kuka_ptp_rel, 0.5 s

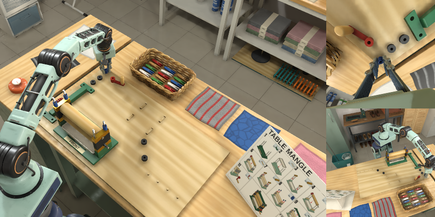R joints -5 69 -6 46 14 59 131, 745 61 42, 12 12 -98, -71 71 0, 17. Torso joints 415. Base. Camera -270 -619 1253, 58 20 -79, 37 -93 3

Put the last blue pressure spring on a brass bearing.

PTP_REL {A1 -0.08, A2 -1.71, A3 -0.14, A4 0.77, A5 -0.03, A6 0.92, A7 0.07}
GRIP(9.5)
